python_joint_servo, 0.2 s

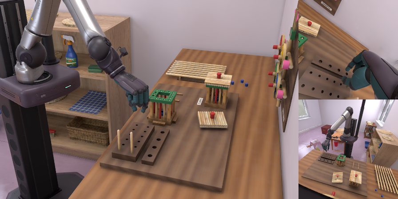R joints -37 26 -40 110 -102 -23 103, 571 77 165, 8 2 -100, 96 26 8, 7, tips 15 31 124, 15 62 126, 7 43 74, -10 40 66, -22 39 60. Torso joints 672. Base. Camera 1224 -633 684, -58 68 -45, 76 65 0
arm.servo_j([-0.641, 0.455, -0.699, 1.922, -1.787, -0.405, 1.803])
arm.gripper.move(0.007)
arm.move_thumb(0.015, 0.031, 0.124)
arm.move_index(0.015, 0.062, 0.126)
arm.move_middle(0.007, 0.043, 0.074)
arm.move_ring(-0.010, 0.040, 0.066)
arm.move_little(-0.022, 0.039, 0.060)
torso.move(0.672)
base.move(0.000, 0.000, 0.000)

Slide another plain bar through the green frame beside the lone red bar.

arm.servo_j([-0.494, 0.538, -0.705, 1.849, -1.719, -0.472, 1.736])
arm.gripper.move(0.006)
arm.move_middle(0.006, 0.043, 0.073)
arm.move_little(-0.021, 0.039, 0.060)
